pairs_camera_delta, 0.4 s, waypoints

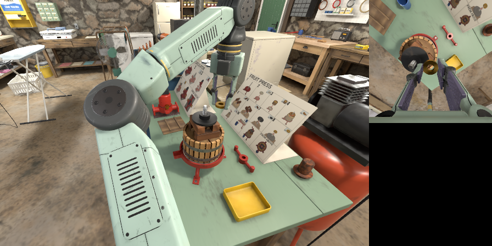R 122 -74 534, 0 82 58, 90 25 -35, 32. Base. Camera 563, 0 -82 -58

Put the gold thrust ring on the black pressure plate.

position x=-48 y=-12 z=+11 rotation rx=-0.1 ry=-1.2 rz=-0.8 grip=-32 | base forward=+0 left=+0 turn_left=+0.0
